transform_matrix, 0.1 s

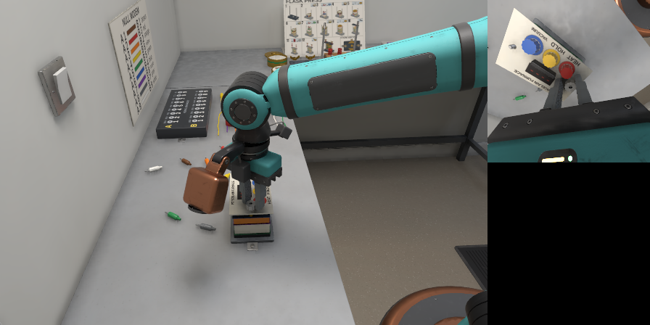R 616 53 901, -1 0 -100, -95 31 0, 24. Base. Camera 422 576 1372, 31 -77 -56, -94 -35 -4
matrix: -0.306 -0.952 -0.005 0.616 -0.952 0.306 -0.003 0.053 0.004 0.004 -1.000 0.901; gripper: 0.024
base: 0.000 0.000 0.000

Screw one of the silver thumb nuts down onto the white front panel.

matrix: -0.308 -0.951 -0.002 0.617 -0.951 0.308 0.001 0.060 0.000 0.002 -1.000 0.901; gripper: 0.013
